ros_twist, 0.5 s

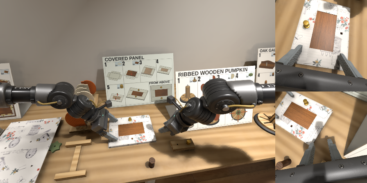R 505 -54 72, 26 43 -86, 86 -51 1, 36. L 494 179 26, 15 -56 -81, -96 -26 0, 100. Base. Camera 134 13 559, 78 12 -62, 15 -99 0

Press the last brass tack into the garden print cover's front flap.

right_twist: {linear: {x: -0.079, y: -0.213, z: -0.002}, angular: {x: 0.00, y: 0.00, z: -0.01}}
right_gripper: {position: 0.036}
left_twist: {linear: {x: 0.000, y: 0.000, z: 0.000}, angular: {x: 0.00, y: 0.00, z: 0.00}}
left_gripper: {position: 0.100}
cmd_vel: {linear: {x: 0.000, y: 0.000}, angular: {z: 0.000}}
